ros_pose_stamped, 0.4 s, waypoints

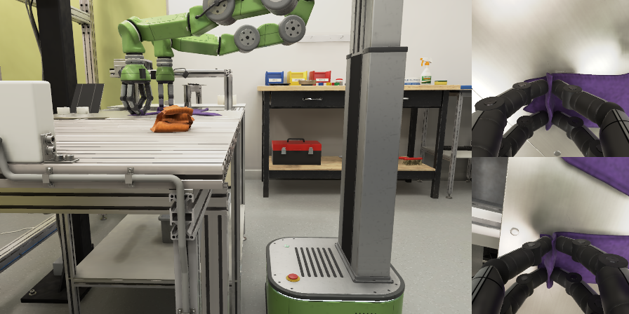R 615 -117 819, 0 0 -100, -26 96 0, 1, tips 19 -5 148, 18 12 148, -18 7 149, -18 -10 148. L 667 67 817, 0 0 -100, -63 -78 0, 0, tips 19 7 147, 18 -9 148, -18 -8 148, -18 9 148. Base. Camera 275 1265 891, 5 -98 -19, -100 -5 -1
right_pose: {position: {x: 0.6154, y: -0.1174, z: 0.8189}, orientation: {x: -0.133, y: 0.991, z: 0.001, w: 0.002}}
right_gripper: {position: 0.0006}
right_thumb: {thumb_x: 0.0187, thumb_y: -0.0045, thumb_z: 0.1479}
right_index: {index_x: 0.0184, index_y: 0.0120, index_z: 0.1482}
right_middle: {middle_x: -0.0184, middle_y: 0.0070, middle_z: 0.1485}
right_ring: {ring_x: -0.0184, ring_y: -0.0097, ring_z: 0.1480}
left_pose: {position: {x: 0.6673, y: 0.0667, z: 0.8172}, orientation: {x: 0.943, y: -0.332, z: -0.002, w: 0.000}}
left_gripper: {position: 0.0005}
left_thumb: {thumb_x: 0.0185, thumb_y: 0.0072, thumb_z: 0.1474}
left_index: {index_x: 0.0184, index_y: -0.0093, index_z: 0.1475}
left_middle: {middle_x: -0.0184, middle_y: -0.0083, middle_z: 0.1477}
left_ring: {ring_x: -0.0184, ring_y: 0.0086, ring_z: 0.1477}
base: {forward: 0.0000, left: 0.0000, turn_left: 0.000}

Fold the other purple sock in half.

right_pose: {position: {x: 0.6148, y: -0.1163, z: 0.8269}, orientation: {x: -0.176, y: 0.984, z: 0.001, w: 0.001}}
right_gripper: {position: 0.0002}
right_thumb: {thumb_x: 0.0187, thumb_y: 0.0093, thumb_z: 0.1408}
right_index: {index_x: 0.0184, index_y: -0.0082, index_z: 0.1392}
right_middle: {middle_x: -0.0184, middle_y: -0.0138, middle_z: 0.1381}
right_ring: {ring_x: -0.0184, ring_y: 0.0091, ring_z: 0.1388}
left_pose: {position: {x: 0.6610, y: 0.0683, z: 0.8229}, orientation: {x: 0.937, y: -0.349, z: -0.001, w: 0.001}}
left_gripper: {position: 0.0000}
left_thumb: {thumb_x: 0.0185, thumb_y: -0.0057, thumb_z: 0.1415}
left_index: {index_x: 0.0184, index_y: 0.0097, index_z: 0.1386}
left_middle: {middle_x: -0.0184, middle_y: 0.0105, middle_z: 0.1382}
left_ring: {ring_x: -0.0184, ring_y: -0.0102, ring_z: 0.1382}
